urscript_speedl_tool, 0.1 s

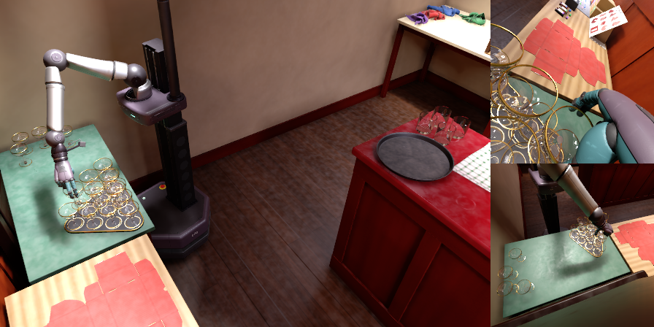R -767 1261 1256, 2 100 0, 35 -1 -94, 80, tips 15 0 125, 24 94 126, 6 95 125, -10 43 56, -22 42 51. Base. Camera 1483, 0 66 75, 100 0 0

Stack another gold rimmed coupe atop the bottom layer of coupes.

speedl(in_tool([0.000, 0.000, 0.000, 0.00, 0.00, 0.00]), a=5)
rq_move(81)
set_thumb([0.000, 0.000, 0.000])
set_index([0.000, 0.000, 0.000])
set_middle([0.000, 0.000, 0.000])
set_ring([0.000, 0.000, 0.000])
set_little([0.000, 0.000, 0.000])
set_base([0.000, 0.000, 0.00])
